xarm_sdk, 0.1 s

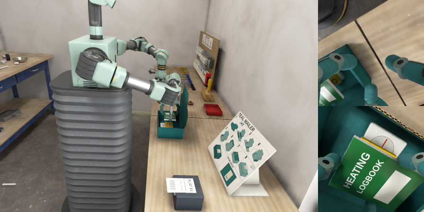R 437 118 104, 0 0 -100, 1 100 0, 81, tips 0 -50 146, 42 22 147, -43 23 146. L 375 327 200, 0 0 -100, 0 100 0, 42, tips 0 29 147, 25 -14 147, -25 -14 146. Base. Camera 294 -1084 721, 5 91 -42, 100 -3 6
right.set_servo_cartesian([436.5, 118.5, 103.6, 179.9, 0.0, 179.4])
right.set_gripper_position(486)
right.move_thumb(0.0, -49.6, 146.4)
right.move_index(42.0, 22.5, 146.5)
right.move_middle(-42.8, 23.2, 146.5)
left.set_servo_cartesian([374.9, 326.7, 199.5, 180.0, 0.0, 179.8])
left.set_gripper_position(250)
left.move_thumb(0.0, 29.0, 146.5)
left.move_index(25.1, -14.4, 146.6)
left.move_middle(-25.0, -14.3, 146.2)
base.move(0.0, 0.0, 0.0)

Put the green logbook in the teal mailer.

right.set_servo_cartesian([436.3, 119.3, 92.2, 179.9, 0.1, 179.5])
right.set_gripper_position(397)
right.move_thumb(0.0, -44.4, 146.0)
right.move_index(26.0, 18.2, 144.5)
right.move_middle(-27.0, 18.6, 144.4)
left.set_servo_cartesian([380.9, 323.3, 202.1, 182.8, 0.3, 180.4])
left.set_gripper_position(254)
left.move_thumb(0.0, 28.7, 146.7)
left.move_index(24.9, -14.1, 146.1)
left.move_middle(-25.3, -14.6, 146.3)
